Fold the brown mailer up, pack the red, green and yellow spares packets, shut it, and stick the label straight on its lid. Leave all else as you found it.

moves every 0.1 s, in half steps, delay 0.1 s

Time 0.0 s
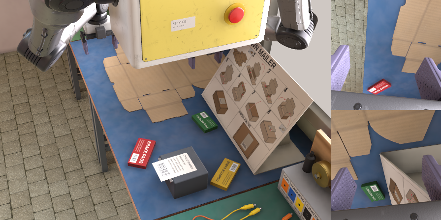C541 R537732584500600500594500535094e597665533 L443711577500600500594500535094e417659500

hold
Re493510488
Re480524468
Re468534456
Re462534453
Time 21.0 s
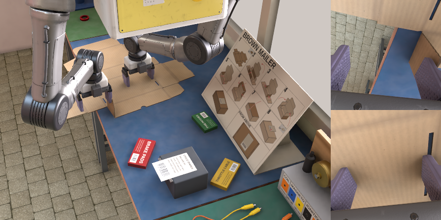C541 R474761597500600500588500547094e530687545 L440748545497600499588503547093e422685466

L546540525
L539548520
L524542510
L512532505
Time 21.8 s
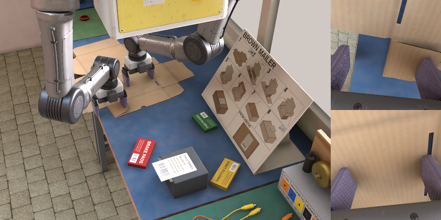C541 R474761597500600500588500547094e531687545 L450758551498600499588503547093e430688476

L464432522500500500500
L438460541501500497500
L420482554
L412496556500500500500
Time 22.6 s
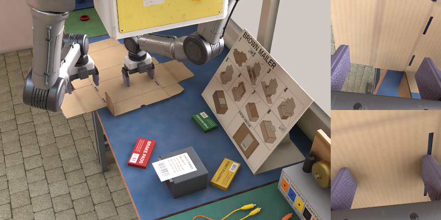C541 R474761597500600500588500547094e531687545 L419746570500600499588501547094e415686490

L408512540
L411516541499500503500
L416528538
L429544533
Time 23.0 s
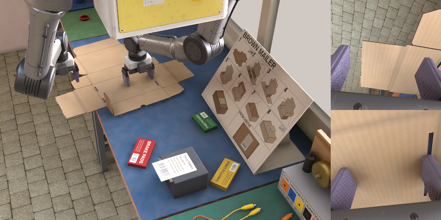C541 R474761597500600500588500547094e531687545 L402750578498600499588502547094e408684498

L464566522
L499574514501500502500
L517542509
L515498506
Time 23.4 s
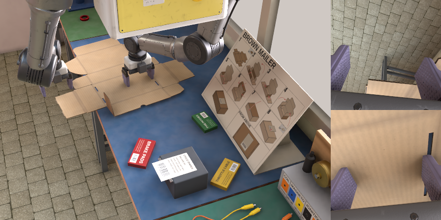C541 R474761597500600500588500547094e531687545 L396763582498600499588502547094e408682509

L510474506
L512464505
L525454511
L537448516
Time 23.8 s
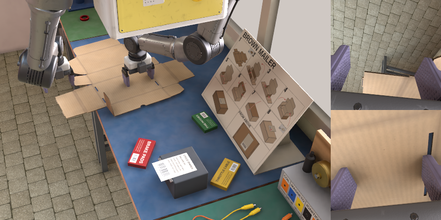C541 R474761597500600500588500547094e531687545 L397757584497600499588503547093e408683508

L549454523
L559464527e515502515
L568482531
L568498531
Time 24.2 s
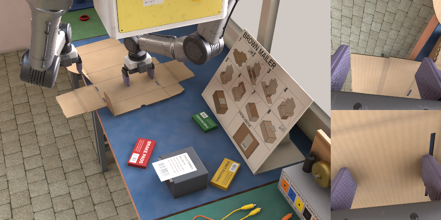C541 R474761597500600500588500547094e531687545 L407747589498600499588502547093e410683509

L561510530
L555524529
L548540524
L538548518
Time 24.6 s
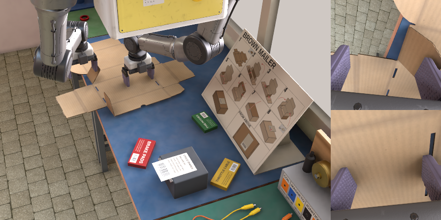C541 R474761597500600500588500547094e530687545 L420751596498600499588503547093e418683516

L524544510
L512532505
L504516503
hold
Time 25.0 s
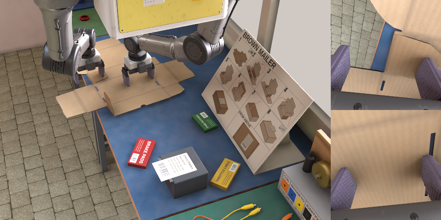C541 R474761597500600500588500547094e530687545 L425759598498600499588503547093e423682522

L500504500
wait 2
R505472502500500500460 L503458498
R512436509500500500460 L512420493
R526440538500498500460 L541440475
